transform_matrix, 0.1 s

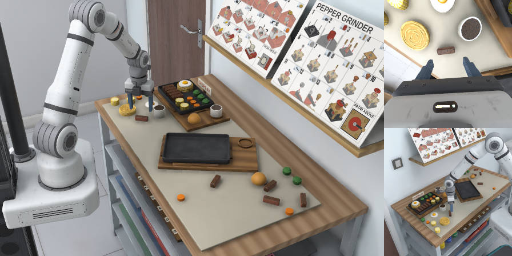R 387 374 934, 0 0 -100, 89 -46 0, 74. Base. Camera 179 -1333 1968, 20 81 -55, 97 -24 0
matrix: 0.462 0.887 0.003 0.387 0.887 -0.462 0.004 0.374 0.005 0.001 -1.000 0.934; gripper: 0.074
base: 0.000 0.000 0.000

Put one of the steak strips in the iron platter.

matrix: 0.423 0.906 0.003 0.382 0.906 -0.423 0.004 0.390 0.005 0.001 -1.000 0.915
